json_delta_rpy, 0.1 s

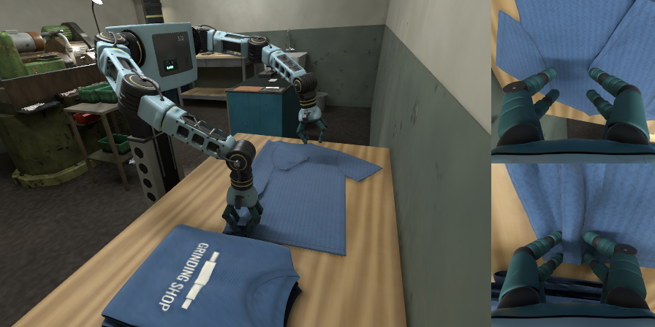R 554 -326 22, -5 -1 -100, 97 25 -5, 25, tips 19 -20 131, 19 22 131, -19 21 131, -19 -22 131. L 635 145 110, 20 1 -98, -98 -6 -20, 42, tips 19 29 131, 19 -29 131, -19 -29 131, -19 29 131. Base. Camera 858 -833 536, -43 77 -47, 89 46 -6

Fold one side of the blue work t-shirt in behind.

{"right": {"position": {"x": -1.0, "y": -0.4, "z": 0.0}, "grip": 0.15, "thumb": {"thumb_x": 0.0, "thumb_y": 1.5, "thumb_z": 0.0}, "index": {"index_x": 0.0, "index_y": -1.3, "index_z": 0.0}, "middle": {"middle_x": 0.0, "middle_y": -1.4, "middle_z": 0.0}, "ring": {"ring_x": 0.0, "ring_y": 1.4, "ring_z": 0.0}}}
